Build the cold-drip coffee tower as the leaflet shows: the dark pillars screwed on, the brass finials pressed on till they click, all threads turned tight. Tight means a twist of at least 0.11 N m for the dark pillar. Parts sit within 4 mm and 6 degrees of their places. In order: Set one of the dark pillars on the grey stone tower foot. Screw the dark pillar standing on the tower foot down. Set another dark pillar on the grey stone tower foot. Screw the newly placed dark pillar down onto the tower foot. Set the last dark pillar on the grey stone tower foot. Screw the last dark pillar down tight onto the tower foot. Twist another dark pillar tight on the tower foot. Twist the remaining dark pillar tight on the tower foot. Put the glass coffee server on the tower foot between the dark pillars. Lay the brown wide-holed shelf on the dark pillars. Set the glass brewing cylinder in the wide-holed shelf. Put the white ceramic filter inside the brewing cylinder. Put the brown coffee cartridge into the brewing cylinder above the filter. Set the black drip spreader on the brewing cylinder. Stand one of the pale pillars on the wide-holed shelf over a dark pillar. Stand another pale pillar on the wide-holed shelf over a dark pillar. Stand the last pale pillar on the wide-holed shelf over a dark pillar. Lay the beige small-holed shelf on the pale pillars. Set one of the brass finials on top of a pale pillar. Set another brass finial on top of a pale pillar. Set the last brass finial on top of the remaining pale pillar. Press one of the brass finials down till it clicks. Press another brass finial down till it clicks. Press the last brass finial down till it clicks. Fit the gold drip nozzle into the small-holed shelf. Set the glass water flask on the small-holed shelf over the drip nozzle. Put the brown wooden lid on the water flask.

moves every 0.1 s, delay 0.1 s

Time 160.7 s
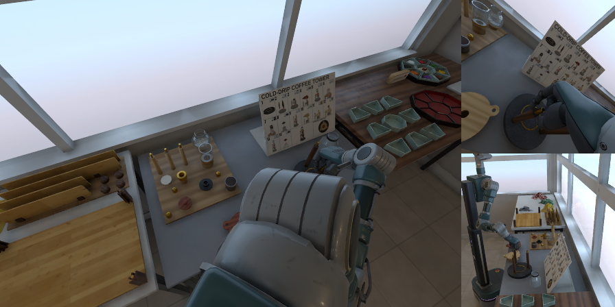C553 R585657353502600501469500595000t504534625i527554625m507545570r490542562l478540556e556627260 E439553

hold
Rt513510497
Ri495489495
Rt513513496
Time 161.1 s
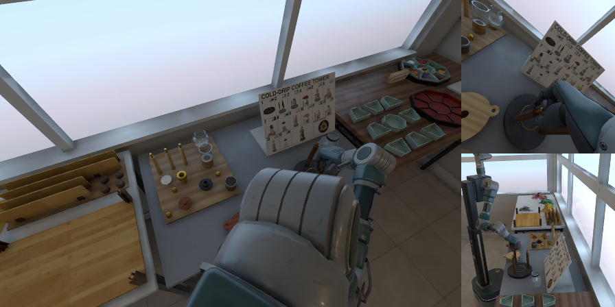C553 R585657353502600501469500595003t506532625i525555626m507545570r490542562l478540556e556627260 E439553

Ri495488494
Rt512515495i496487494
hold
Rt510517495
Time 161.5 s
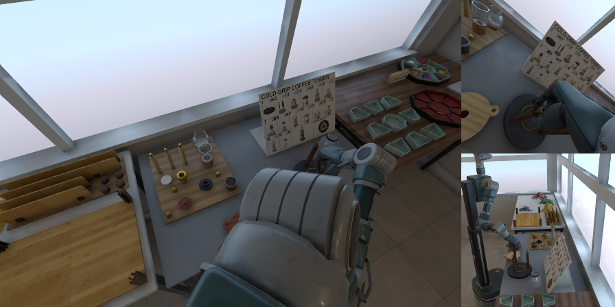C553 R585657353502600501469500595007t511529625i518558626m507545570r490542562l478540556e556627260 E439553

R498500499t505500499i498501500
Rt503497499i498504500
Rt502496499i498505500
Rt498497500i501504500
